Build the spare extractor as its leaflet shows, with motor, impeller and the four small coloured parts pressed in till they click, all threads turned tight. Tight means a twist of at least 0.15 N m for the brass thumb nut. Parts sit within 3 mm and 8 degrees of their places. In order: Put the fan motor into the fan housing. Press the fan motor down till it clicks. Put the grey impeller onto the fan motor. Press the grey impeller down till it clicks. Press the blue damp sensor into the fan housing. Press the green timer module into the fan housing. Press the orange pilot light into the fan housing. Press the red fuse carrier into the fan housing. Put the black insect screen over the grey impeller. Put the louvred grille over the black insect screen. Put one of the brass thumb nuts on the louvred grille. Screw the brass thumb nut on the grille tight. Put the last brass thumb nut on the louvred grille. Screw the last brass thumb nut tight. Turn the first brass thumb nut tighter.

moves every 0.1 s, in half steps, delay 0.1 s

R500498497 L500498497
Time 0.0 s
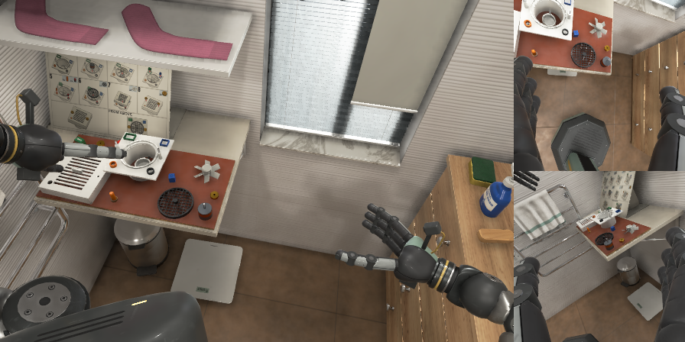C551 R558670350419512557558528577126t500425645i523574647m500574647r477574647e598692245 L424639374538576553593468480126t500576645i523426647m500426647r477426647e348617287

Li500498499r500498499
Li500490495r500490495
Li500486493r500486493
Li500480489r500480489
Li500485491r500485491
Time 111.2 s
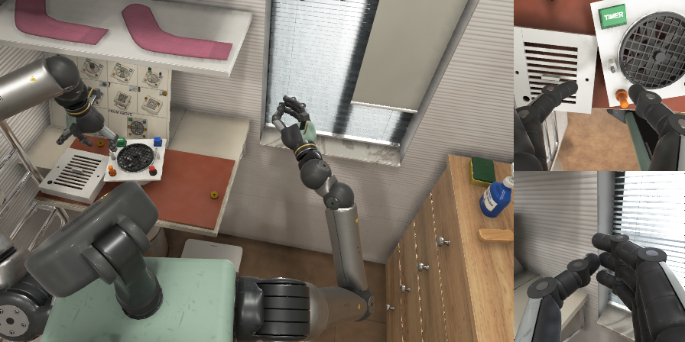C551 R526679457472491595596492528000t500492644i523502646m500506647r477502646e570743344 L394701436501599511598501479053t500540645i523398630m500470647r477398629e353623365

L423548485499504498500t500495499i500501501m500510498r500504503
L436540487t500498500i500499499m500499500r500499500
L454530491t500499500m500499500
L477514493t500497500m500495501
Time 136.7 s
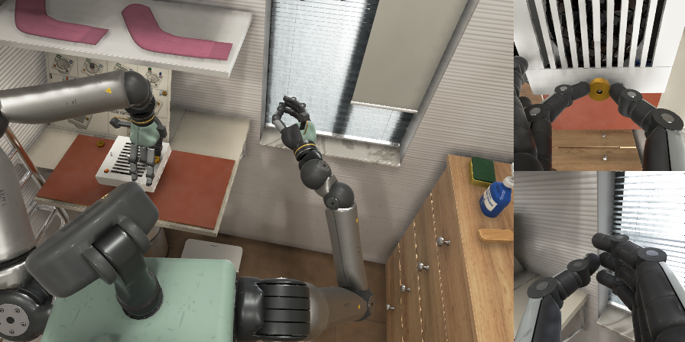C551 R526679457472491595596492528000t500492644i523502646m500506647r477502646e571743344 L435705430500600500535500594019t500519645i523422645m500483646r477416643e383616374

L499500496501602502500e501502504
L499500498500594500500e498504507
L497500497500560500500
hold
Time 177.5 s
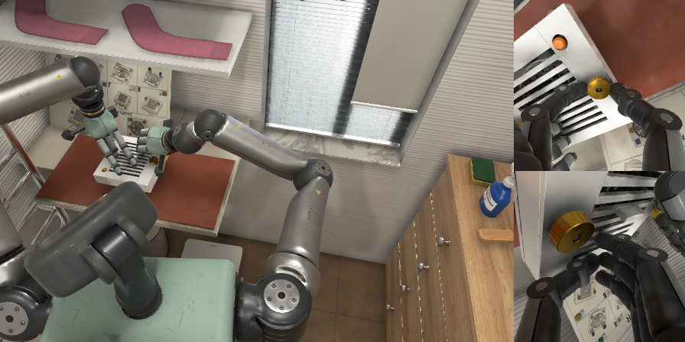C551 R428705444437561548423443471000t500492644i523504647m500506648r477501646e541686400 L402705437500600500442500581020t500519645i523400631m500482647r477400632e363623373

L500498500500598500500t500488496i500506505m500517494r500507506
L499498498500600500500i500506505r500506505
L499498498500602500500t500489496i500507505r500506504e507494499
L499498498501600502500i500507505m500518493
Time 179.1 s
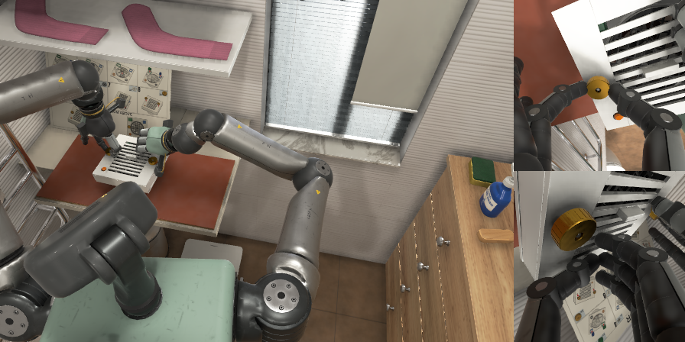C551 R428705444437561549423443471000t500492644i523505647m500506648r477501646e541686400 L401706437500600500576500435019t500518645i523420644m500481647r477419644e367618369

Li500502501r500502501
hold
Lt500492497m500514495r500502501
Lt500497499i500499500m500505499r500500499
L503498500500498500500t500501500m500499500r500499499
Lr500498499
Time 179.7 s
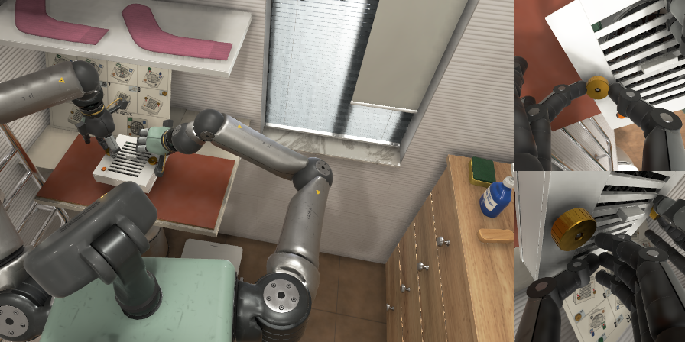C551 R428705444437561548423443471000t500492644i523505647m500506648r477501646e541686400 L401706437500600500573500432021t500518645i523421645m500480647r477421645e367617369

L502498499500490500500t500501500
L500498497500456500500t500501500m500500499
L500500497500418500500t500503500m500498500
L502500499500400500500t500506500i500493496m500496500r500493496
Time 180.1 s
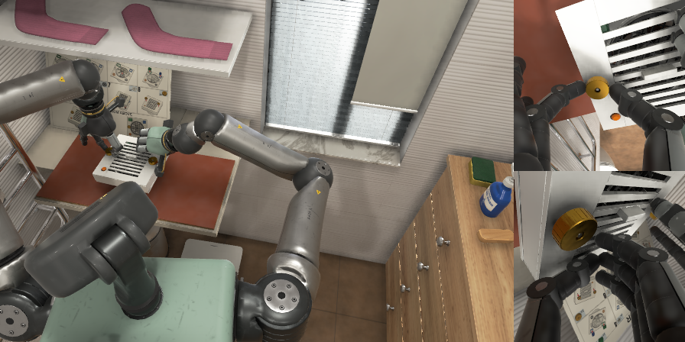C551 R428705444437561548423443471000t500492644i523505647m500506648r477501646e541686400 L402705437500600500587500451024t500520645i523420645m500478647r477419644e367618370

L500500500500400500500i500485491m500496500r500487492
L499498498502398499500i500483489m500498500r500484490
L500500497502400499500i500487491m500500499r500486490
L500500497500398500500i500490492m500501500r500491493e501508507
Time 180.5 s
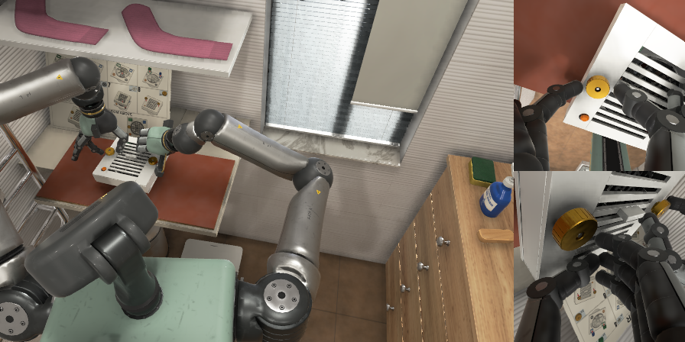C551 R428705444437561548423443471000t500492644i523505647m500506648r477501646e541686400 L402705437500600500597500526033t500525645i523406636m500475647r477406636e364622372

L500500500500400500500r500494495e508498504
L500498500500398500500i500495496r500496497
L500498497500398500500e505500503
L499500498500398500500
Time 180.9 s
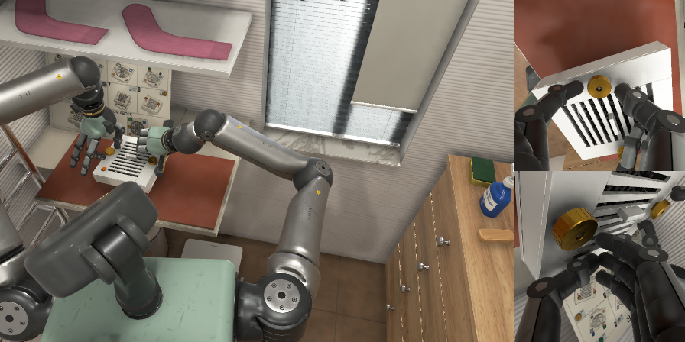C551 R428705444437561549423443471000t500492644i523505647m500506648r477501646e541686400 L402705437500600500552500586032t500525645i523398630m500476647r477398629e363624373

L500498497502398499500e506498501
L499500498502400499500
L499498498500400500500e505498503
L500500500499398498500e508498504
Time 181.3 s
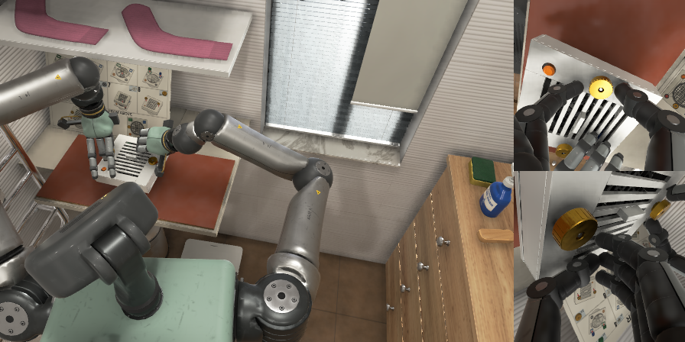C551 R428705444437561549423443471000t500492644i523505647m500506648r477501646e541686400 L402705437500600500478500597032t500525645i523397629m500476647r477397629e363624373

L502498499500406500500
L500498497500442500500
L499498498500480500500
hold
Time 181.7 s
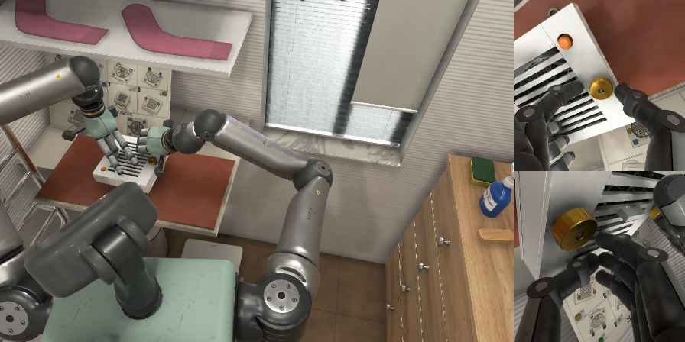C551 R428705444437561548423443471000t500492644i523505647m500506648r477501646e541686400 L402705437500600500430500571032t500525645i523397629m500476647r477398629e363624373

hold
L500500500t500498500m500502500
L500500503500502500500t500495500m500506500
hold
L500498500500502500500t500495500m500506500
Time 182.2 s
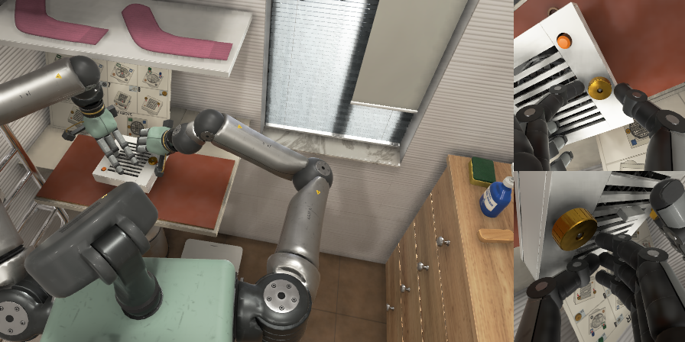C551 R428705444437561548423443471000t500492644i523505647m500506648r477501646e541686400 L401705438500600500430500571029t500524645i523397629m500477647r477398629e363624374

Lt500495500m500506500
Lt500495500m500501500
L499500498500502500500t500498499m500506498
L499500498500510500500t500494497i500503502m500512495r500502502
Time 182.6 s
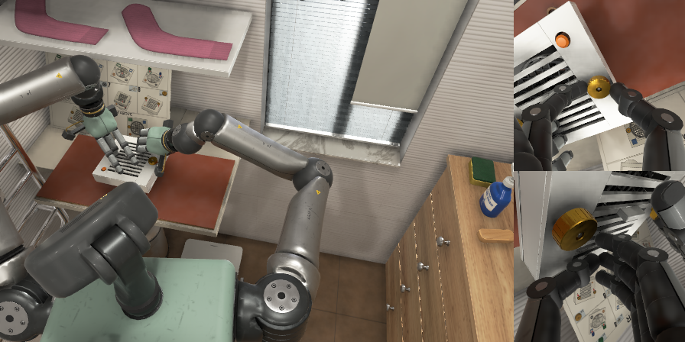C551 R428705444437561548423443471000t500492644i523505647m500506648r477501646e541686400 L401705438500600500431500572022t500520645i523397629m500480648r477398629e363624374

L502500499500544500500t500491496i500506505m500518493r500506505
L502498499500580500500t500490496i500506505m500518493r500507505e513486494
L502498499500598500500i500506505m500518493r500507505
L502498499500600500500i500506505r500506505
